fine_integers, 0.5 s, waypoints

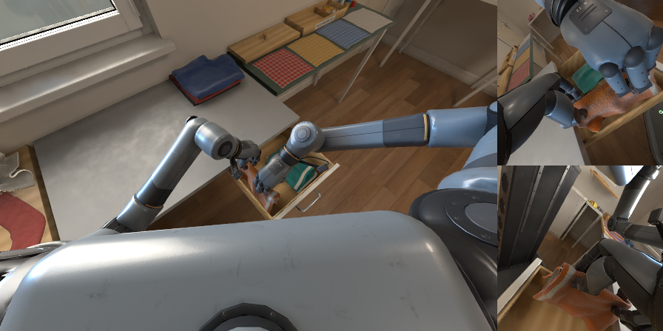R 276 -80 814, -11 15 -98, -52 83 18, 5, tips 15 29 124, 24 51 125, 6 51 125, -13 49 122. L 376 -24 816, -6 9 -99, -53 84 11, 6, tips 18 -39 122, 25 -62 124, 6 -61 125, -13 -56 121. Base. Head -5 64. Camera 112 -5 1356, 44 -4 -90, -9 -100 0
27575,-8039,81444,8539,-29468,-2677,527,1514,2915,12415,2378,5058,12483,560,5127,12547,-1272,4891,12181,37583,-2450,81602,8647,-29807,-1675,603,1816,-3854,12187,2482,-6153,12446,560,-6061,12452,-1336,-5587,12115,0,0,0,-863,11160

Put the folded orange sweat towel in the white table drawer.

26835,-7043,78394,8424,-29045,-3989,0,1943,6011,11308,2263,3291,11640,560,4092,11980,-1310,4800,12107,36898,-1388,78576,8585,-29490,-3018,0,1927,-5806,11360,2391,-4651,11881,560,-5223,12087,-1343,-5481,12077,3,0,4,-859,11158
